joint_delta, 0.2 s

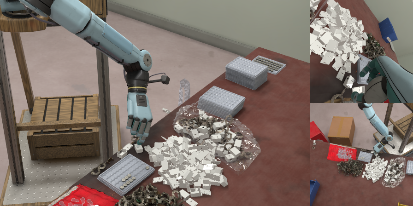R joints -14 72 48 111 57 -75 -63, 661 314 51, 13 -27 -95, 97 25 6, 24, tips 15 20 124, 15 74 125, 6 43 74, -10 40 66, -21 39 59. Torso joints 649. Camera 1724 238 901, -82 10 -56, 11 99 1

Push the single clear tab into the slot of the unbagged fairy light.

R568506531545446560550501t500500500i500501500m500500500r500500500l500500500
